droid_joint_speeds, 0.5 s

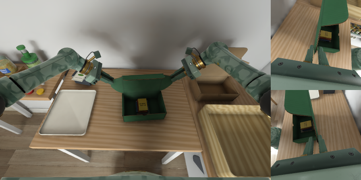R joints 63 34 -59 55 134 -93 -59, 563 -201 191, -2 70 -71, 100 7 3, 16. L joints 63 37 -69 74 126 -70 -48, 544 126 190, 6 -70 -71, -100 -6 -4, 16. Torso joints 423. Base. Head 0 52. Camera 116 0 654, 62 0 -79, 0 -100 0

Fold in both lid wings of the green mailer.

[-0.02, -0.02, 0.00, 0.00, -0.03, 0.04, -0.02, 0.85, -0.01, -0.04, 0.00, -0.04, -0.02, 0.02, -0.01, 0.85, 0.000, 0.000, 0.000, 0.000, 0.00, 0.00]
